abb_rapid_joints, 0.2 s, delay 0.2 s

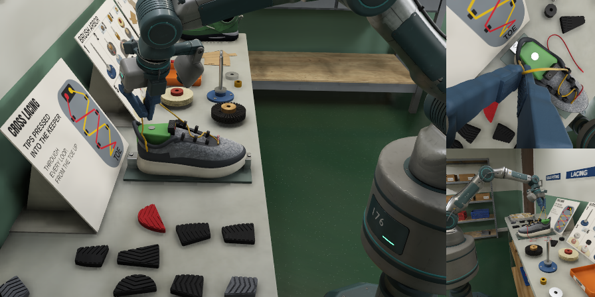R joints 11 40 65 -23 67 -100, 707 -216 1037, 8 -38 -92, -99 -13 -3, 0. Torso joints 118. Base. Camera 849 650 1502, -29 -79 -54, -94 34 2
MoveAbsJ [10.6,40.2,64.9,-22.8,67.2,-100.3], vmax, fine, tool0;
g_MoveTo 0.0;
Set_torso [118.4];
Set_base [0.0,0.0,0.0];

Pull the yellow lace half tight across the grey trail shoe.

MoveAbsJ [4.9,37.8,77.0,-48.4,59.0,-83.6], vmax, fine, tool0;
g_MoveTo 0.3;
